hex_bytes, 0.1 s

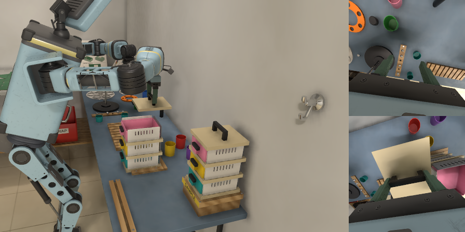R -77 481 1307, 0 100 0, 34 0 -94, 85. L -241 547 1669, 0 100 0, 35 0 -94, 70. Base. Camera 738, 3 40 92, 100 -6 0

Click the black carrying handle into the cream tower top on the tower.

7718F67E88008008005168008008008008008005D1800800800
